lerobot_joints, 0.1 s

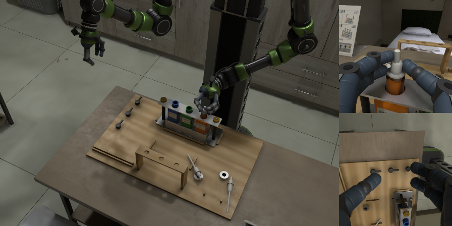R joints 28 12 117 17 -101 154, 477 -410 323, -14 -1 -99, -99 -8 14, 39, tips 0 -28 145, 12 28 147, -12 28 146. L joints -57 -26 89 -126 -38 -138, 403 68 179, 97 23 -1, 22 -97 -5, 13, tips 0 16 146, 12 -10 146, -12 -18 146. Torso joints 785. Base. Camera 1427 415 1298, -61 -31 -73, -46 89 1
{"right_j1.pos": 28.4, "right_j2.pos": 11.9, "right_j3.pos": 117.1, "right_j4.pos": 17.1, "right_j5.pos": -100.6, "right_j6.pos": 154.5, "right_grip.pos": 31, "right_thumb_x.pos": 0.0, "right_thumb_y.pos": -28.3, "right_thumb_z.pos": 145.0, "right_index_x.pos": 11.5, "right_index_y.pos": 28.3, "right_index_z.pos": 147.0, "right_middle_x.pos": -11.5, "right_middle_y.pos": 27.8, "right_middle_z.pos": 146.1, "left_j1.pos": -56.5, "left_j2.pos": -25.6, "left_j3.pos": 88.6, "left_j4.pos": -126.2, "left_j5.pos": -37.7, "left_j6.pos": -137.7, "left_grip.pos": 10, "left_thumb_x.pos": 0.0, "left_thumb_y.pos": 16.2, "left_thumb_z.pos": 145.7, "left_index_x.pos": 11.5, "left_index_y.pos": -9.5, "left_index_z.pos": 146.4, "left_middle_x.pos": -11.5, "left_middle_y.pos": -17.6, "left_middle_z.pos": 145.8, "t1.pos": 785.2, "forward.pos": 0.0, "left.pos": 0.0, "turn_left.pos": 0.0}

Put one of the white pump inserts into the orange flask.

{"right_j1.pos": 28.4, "right_j2.pos": 11.9, "right_j3.pos": 117.1, "right_j4.pos": 17.1, "right_j5.pos": -100.6, "right_j6.pos": 154.5, "right_grip.pos": 31, "right_thumb_x.pos": 0.0, "right_thumb_y.pos": -28.6, "right_thumb_z.pos": 145.0, "right_index_x.pos": 11.5, "right_index_y.pos": 28.2, "right_index_z.pos": 147.0, "right_middle_x.pos": -11.5, "right_middle_y.pos": 27.9, "right_middle_z.pos": 146.0, "left_j1.pos": -56.4, "left_j2.pos": -25.0, "left_j3.pos": 86.9, "left_j4.pos": -127.4, "left_j5.pos": -38.2, "left_j6.pos": -136.1, "left_grip.pos": 0, "left_thumb_x.pos": 0.0, "left_thumb_y.pos": 11.3, "left_thumb_z.pos": 144.0, "left_index_x.pos": 11.5, "left_index_y.pos": -5.4, "left_index_z.pos": 144.8, "left_middle_x.pos": -11.5, "left_middle_y.pos": -12.3, "left_middle_z.pos": 144.0, "t1.pos": 785.3, "forward.pos": 0.1, "left.pos": 0.0, "turn_left.pos": 0.0}
